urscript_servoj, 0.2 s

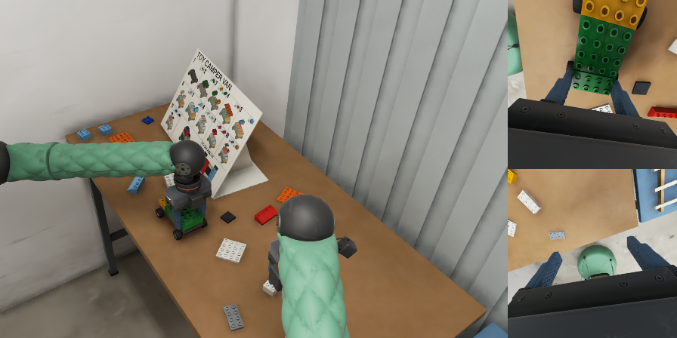R joints 63 35 -63 108 -108 106 -115, 731 -106 256, 0 0 -100, 0 -100 0, 110. L joints 27 44 -34 105 51 -101 135, 710 344 53, 0 0 -100, 99 17 0, 62. Torso joints 729. Base. Camera 407 -499 993, 38 66 -65, 89 -46 5
servoj([1.0992, 0.6195, -1.1033, 1.8906, -1.8934, 1.8466, -2.0067]) # right
rq_move(0) # right
servoj([0.4759, 0.7710, -0.5960, 1.8254, 0.8960, -1.7580, 2.3554]) # left
rq_move(110) # left
set_torso([0.729])
set_base([0.000, 0.000, 0.0000])

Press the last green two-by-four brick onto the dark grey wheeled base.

servoj([1.0999, 0.6187, -1.1033, 1.8887, -1.8929, 1.8470, -2.0076]) # right
servoj([0.4680, 0.7684, -0.6007, 1.8167, 0.8885, -1.7458, 2.3510]) # left
rq_move(133) # left
set_base([0.000, 0.000, -0.0005])
